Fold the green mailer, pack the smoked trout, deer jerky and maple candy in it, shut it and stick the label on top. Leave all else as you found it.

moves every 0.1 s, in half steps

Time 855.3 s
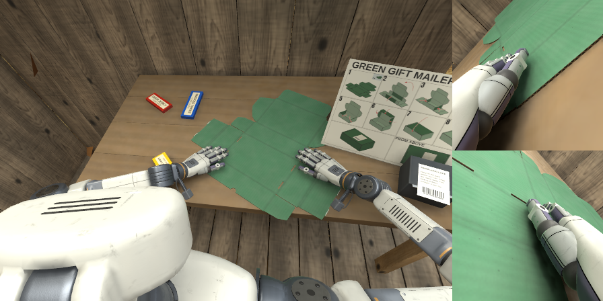C553 R556695362483594528448467579030t555604574i527643597m504654602r482648595l460623585e600630258 L460695373523595522429531436029t555396574i526357598m505347602r482356598l460377585e351654329

Li500502502r500499497
Ri503494506m505475520 Li500501500m498518516r500499496
Li500500499r500498495
Lr500498496
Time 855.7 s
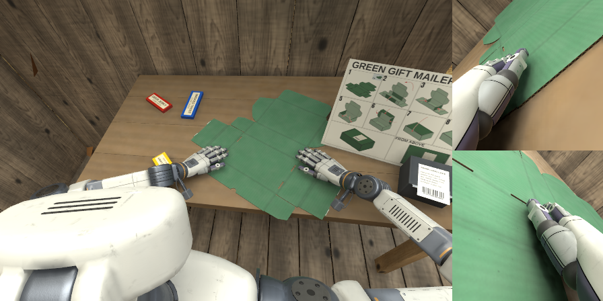C553 R556695362483594528448467579029t555604574i527643597m504653602r482648595l460623585e600630258 L460695373523595521429531437029t555396574i526357598m505347603r482355595l460377585e351654329

Li500500499r500500501
Ri502494506 Li500500498r500502504
Li500500498m498517515r500502503
Ri502494507 Li500500498
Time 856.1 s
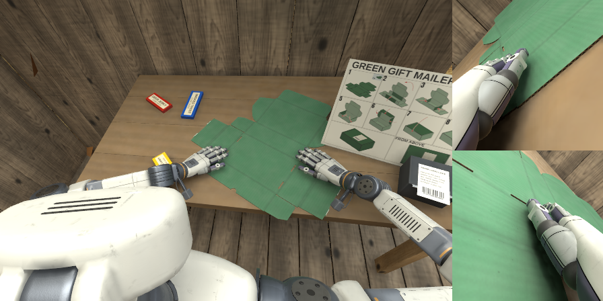C553 R556695362483594528448467579029t555604574i527643597m504653602r482648595l460623585e600630258 L460695373523595521429531437029t555396574i526357598m505347602r482355597l460377585e351654329

Li501499497
Ri502495506 Li501498496m497517515
Ri502496505 Li501498495
Li501497494
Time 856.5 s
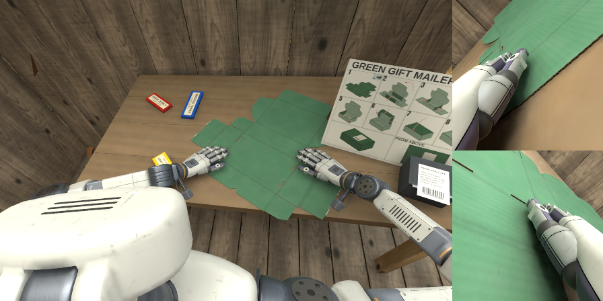C553 R556695362483594528448467579030t555604574i527643597m504653602r482648595l460623585e600630258 L460695373523595521429531437030t555396574i527355595m505346601r482355597l460377585e351654329

hold
Ri502493507 Li500501502
Li499501503
Ri502494506m505476519 Li499502504
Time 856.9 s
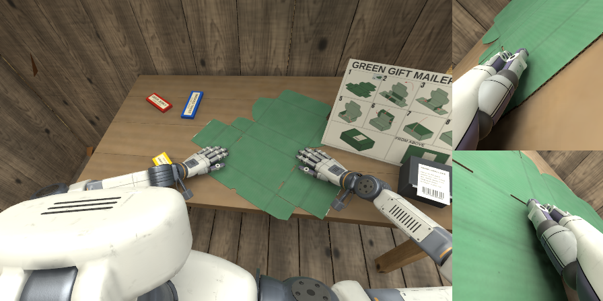C553 R556695362483594528448467579029t555604574i527643598m504653602r482648595l460623585e600630258 L460695373523595521429531437031t555396574i527355595m505346601r482355597l460377585e351654329

Ri502496504 Lm497518517r500501501
Ri502497503
Ri502497503 Li500501501m496519517
Lm496518517r500501502
Lm496518516
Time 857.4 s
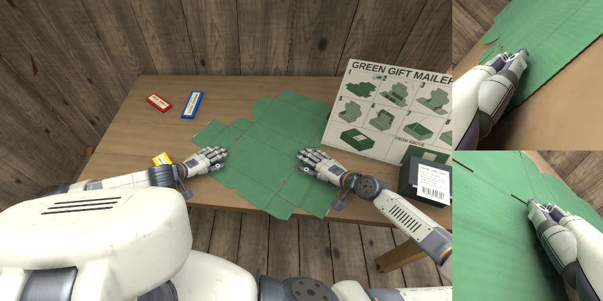C553 R556695362483594528448467579030t555604574i527643597m504653602r482648595l460623585e600630258 L460695373523595521429531437030t555396574i527356596m505346602r482355597l460377585e351654329

Li500501501
Lr500500501
Li500502502m496519516
Ri501496504 Lr500501501
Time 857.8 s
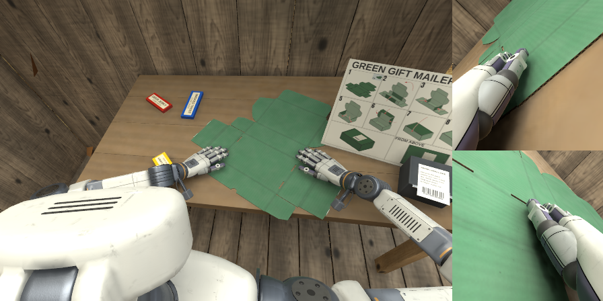C553 R556695362483594528448467579030t555604574i527644597m504654602r482648595l460623585e600630258 L460695373523595521429531437030t555396574i527356596m505346602r482355598l460377585e351654329

Lr500501501
hold
Rm506476520 Lm496518516r500500499
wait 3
Rm506475521 Lr500499498
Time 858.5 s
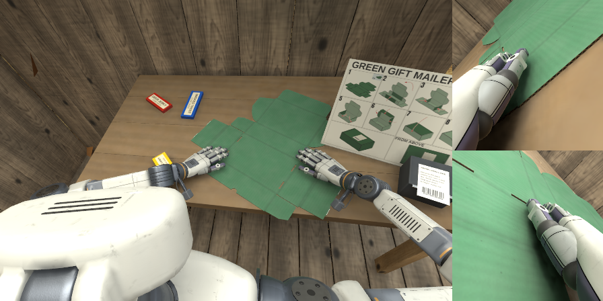C553 R556696362483594528448467579030t555604574i527644596m504654601r482648595l460623585e600630258 L460695373523595522429531437029t555396574i527357597m505347602r483356599l460377585e351654329

Lr500499498
Lm496517516r500499497
Lr499499497
R507530493487492494500 L498526492486494510500r499498496
R514530497487486494500 L505526473486488510500m495517515r499498495
R522530495487480494500m506474521 L514526452486484510500i501501502r500497494e525524509
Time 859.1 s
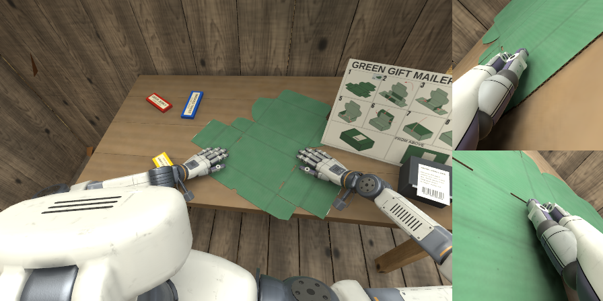C553 R557696362482594528446467577030t555604574i528644596m506654601r482648595l460623585e600630258 L461695370522595522431531435030t555396574i526356596m502345601r481354596l460377585e352656329

R529528492488478493500m504474521 L520524437487480509500m499519517r500497494e533534507
R529528492488480493500 L520522437490482508500m500520518r501500499
R525530494487484494500i497495505m501474521 L518522448490486508500i503504504r501502503
R518530495487488494500m501474521 L512522465489492510500m502520518r501503505
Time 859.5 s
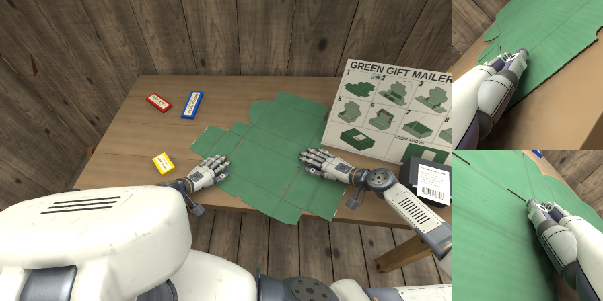C553 R561696362479594526437467571030t555604574i530644596m509654601r482648595l460623585e600632259 L464695360519595523439530427031t555396574i526355595m498345600r482352592l460377585e357663328

Ri496495505 Lm504520518r500501503
Ri496495506m500474520 L501522494489500507500i502503504m505521519r500501502
Ri495495506m499474520 Li502504504m506521519
Ri495495506m499475520 Li502504505m506521519r500502503
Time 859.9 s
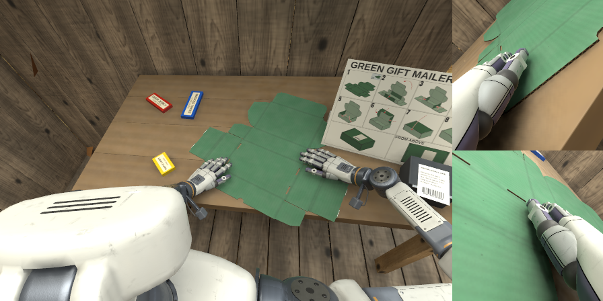C553 R562696362478594525435466568029t555604574i529643597m508653602r482648595l460623585e600632260 L465695358519595524441530425031t555396574i527355596m498345600r483354596l460377585e358664328

Ri495496505m498475520 Lm506522519
R508530495m498475520 Lm507522519
Rm498475520 Lm508522519r499501501
Ri496496504m498475520 Li500504504m508522519
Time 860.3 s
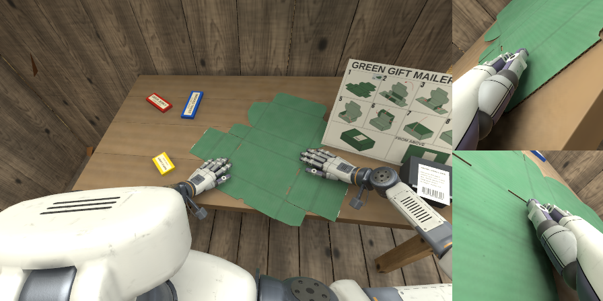C553 R562695362478594525435466568030t555604574i527643597m507653602r482648595l460623585e600632260 L465695358519595524441530425030t555396574i528356597m500346601r483354597l460377585e358664328

Rm498475520 Lm509522519
Rm498475520 Lm509522519r499502501
Rm498475520 Li499503503m510522519r499502502
Ri498496504 Li498503503
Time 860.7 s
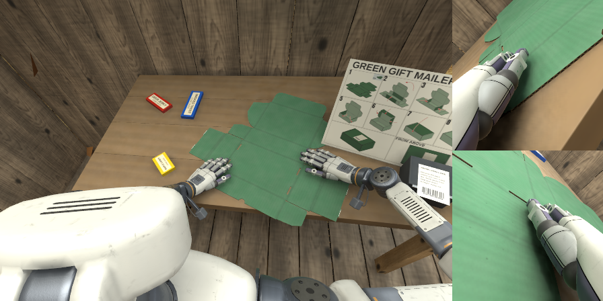C553 R562695362478594525434466568029t555604574i526643597m505653602r482648595l460623585e599632260 L465695358519595524441531425029t555396574i529357597m502347602r483355597l460377585e358664328

Rm498476520 Li497503503m509522519r499502503
Lm509522519r499502502
Li496503503
Ri500496504 Li496503503r498501501
